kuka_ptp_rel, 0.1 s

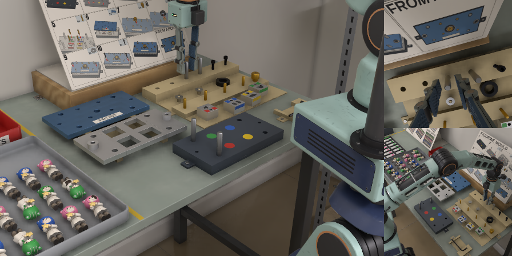R joints -3 61 10 60 -10 59 -3, 673 86 872, 0 0 -100, 26 -97 0, 32. Torso joints 386. Base. Camera -579 741 1436, 77 -42 -48, -47 -88 2

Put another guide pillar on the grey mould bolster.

GRIP(0.0)
